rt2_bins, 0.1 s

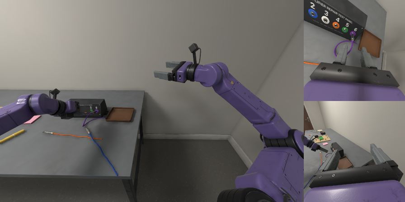R 532 -316 1149, 91 41 -7, 42 -88 21, 94. L 706 84 923, 51 -50 -70, -37 -86 35, 41. Base. Camera 129 -42 1280, 74 -40 -54, -47 -88 0

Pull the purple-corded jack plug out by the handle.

0 128 128 128 128 128 128 0 131 126 125 128 130 128 157 128 128 128
